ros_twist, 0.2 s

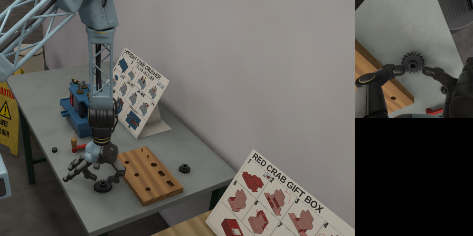R 507 108 38, 0 0 -100, -79 61 0, 37, tips 0 -31 158, 30 124 157, 0 29 160, -30 125 157. Base. Camera 86 -879 973, 51 69 -52, 83 -54 10

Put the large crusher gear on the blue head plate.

twist: {linear: {x: 0.003, y: 0.001, z: -0.043}, angular: {x: 0.00, y: 0.00, z: -0.04}}
gripper: {position: 0.034}
thumb: {thumb_x: 0.000, thumb_y: 0.009, thumb_z: -0.005}
index: {index_x: 0.000, index_y: 0.000, index_z: 0.000}
middle: {middle_x: 0.000, middle_y: -0.005, middle_z: 0.000}
ring: {ring_x: 0.000, ring_y: 0.000, ring_z: 0.000}
cmd_vel: {linear: {x: 0.000, y: 0.000}, angular: {z: 0.00}}
